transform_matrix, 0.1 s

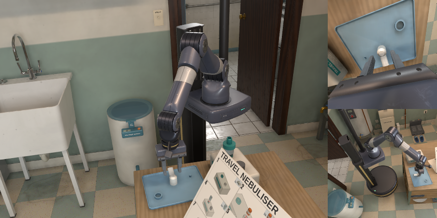R 376 -474 70, 0 0 -100, -31 -95 0, 48. Base. Camera 1190 -926 834, -78 42 -47, 51 86 -7
matrix: 0.949 -0.314 -0.001 0.376 -0.314 -0.949 -0.005 -0.474 0.001 0.005 -1.000 0.070; gripper: 0.048
base: 0.000 0.000 0.000

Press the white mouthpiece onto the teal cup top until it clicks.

matrix: 0.949 -0.314 -0.001 0.376 -0.314 -0.949 -0.005 -0.473 0.001 0.005 -1.000 0.069
